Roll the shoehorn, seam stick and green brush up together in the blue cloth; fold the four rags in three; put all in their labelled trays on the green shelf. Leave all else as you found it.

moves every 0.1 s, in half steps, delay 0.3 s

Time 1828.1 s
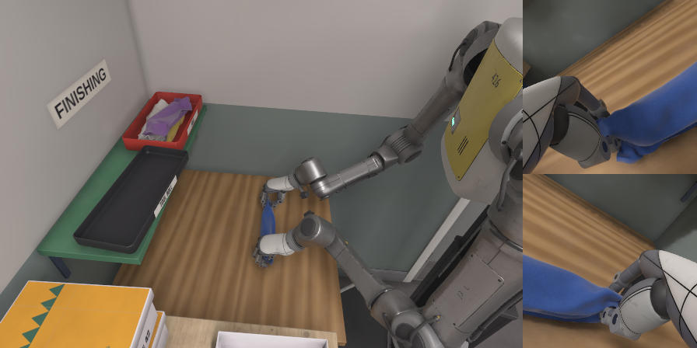C541 R519705442489599496404490526000t519550631i526565636m506556632r489557632e633644461 L515705387492599507599509494000t518453632i524438636m506441635r489446631e589645306

R503486500499502502500t501519491i496480492 L503486500t502479490e491498495
R501486498499504502500t501519491m500498499 L502486501t502479490
R503484500t501519491 L500484500t502479490
R501484498t501519491e496498505 L500484500t502479490
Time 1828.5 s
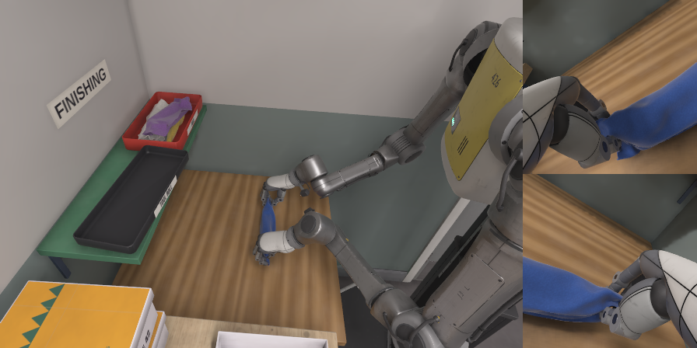C541 R519702442489599496404490527000t519550631i527565636m506555632r489556632e633644461 L515702387492599507599509494000t518454632i524438636m506441635r489446631e589645306

Rt501519491e497496508 Lt502479490
Rt501519491r500499500 Lt502479490
Rt501519491 Lt502479490
Rt501519491 L503498500t502479490
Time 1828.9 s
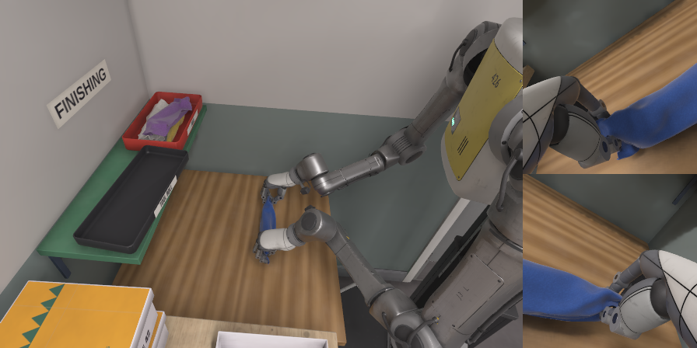C541 R519700442488599495405490528000t519550631i525565636m506555632r489556632e634644461 L515699387492599507599509494000t518454632i524438636m506441635r489446631e588645305

Rt501519491 Lt502479490
R501496498t501519491 L503496500t502479490
R501486498500502500500t501519491 L501488498t502479490
R501476498500502503500t501519491 L501478498500500503500t502479490
R501472498500502503500t501519491 L501472498t502479490
R501472498t501519491 L500470497t502479490
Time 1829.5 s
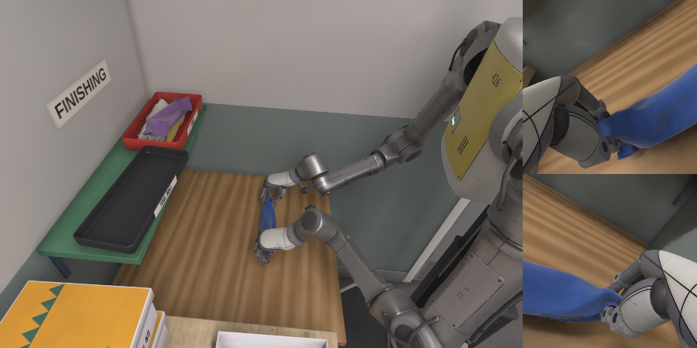C541 R519699442488599496405490528000t519550632i525565637m506555632r489555632e634644461 L515699387492599507599509494000t518454632i524438636m506441635r489446631e588645305

R498470499500502500500t501519491 L498470499t502479490
R498470499t501519491 L498472499500500503500t502479490
R498470499499502502500t501519491 L498470499t502479490
R498470499t501519491 L497470498t502479490
